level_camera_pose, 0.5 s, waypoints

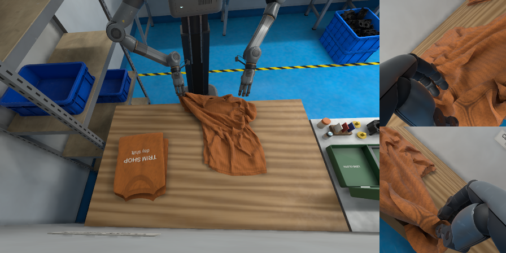R -118 880 735, 5 95 -31, 14 -31 -94, 0, tips 17 45 120, 25 59 125, 6 59 125, -13 52 121. L 260 866 715, -7 98 -19, 25 20 95, 45, tips 17 -16 123, 26 -77 125, 6 -77 124, -15 -78 121. Base. Camera 957, -7 87 48, 100 8 0
R471720434505595469514469406000t500500500i500500500m500500500r500500500 L565717429493598481525520595045t500500500i500500500m500500500r500500500 B500500500

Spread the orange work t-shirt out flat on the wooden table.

R471720434505595469515468406000t506528484i498476489m500487494 L566725427490596475531527591044t500499500i500501500r500501500
